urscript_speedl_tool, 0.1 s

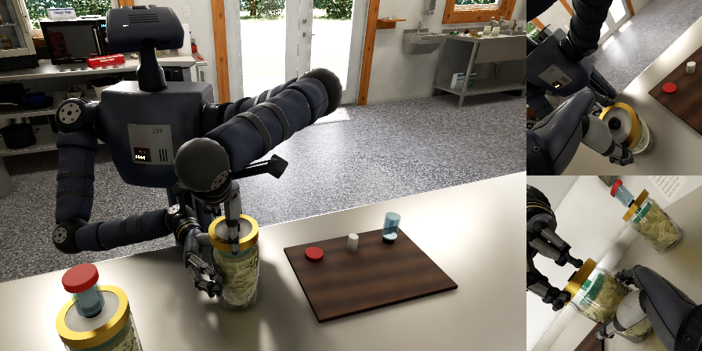R -74 479 522, 93 0 -38, -38 0 -93, 96, tips 15 -12 123, 21 106 124, 4 106 125, -12 107 122, -28 103 103. L -61 395 518, 8 100 3, 7 2 -100, 89, tips 16 6 124, 23 -99 126, 6 -97 125, -10 -43 56, -22 -42 51. Camera 568, -1 48 88, 100 2 0

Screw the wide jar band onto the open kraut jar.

speedl(in_tool([0.000, 0.000, 0.000, 0.00, 0.00, 0.00]), a=5) # right
rq_move(0) # right
set_thumb([0.000, 0.000, 0.000]) # right
set_index([0.000, 0.000, 0.000]) # right
set_middle([0.000, 0.000, 0.000]) # right
set_ring([0.000, 0.000, 0.000]) # right
set_little([0.000, 0.000, 0.000]) # right
speedl(in_tool([0.000, 0.000, 0.000, 0.00, 0.00, 0.00]), a=5) # left
rq_move(59) # left
set_thumb([0.000, 0.000, 0.000]) # left
set_index([0.000, 0.000, 0.000]) # left
set_middle([0.000, 0.000, 0.000]) # left
set_ring([0.000, 0.000, 0.000]) # left
set_little([0.000, 0.000, 0.000]) # left
